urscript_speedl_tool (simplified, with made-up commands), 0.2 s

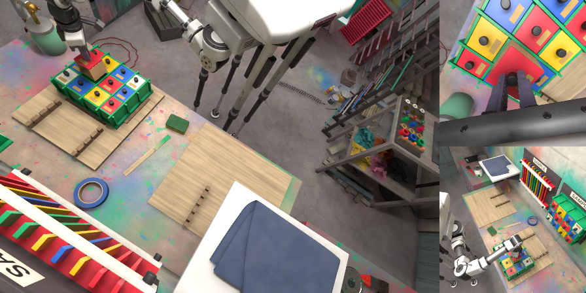R -354 665 583, 1 100 0, 33 0 -94, 16. Base. Camera 1753, 21 91 36, 97 -22 0

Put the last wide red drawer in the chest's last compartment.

speedl(in_tool([-0.005, -0.005, 0.015, -0.01, 0.01, -0.03]), a=5)
rq_move(255)
set_base([0.000, 0.000, 0.00])
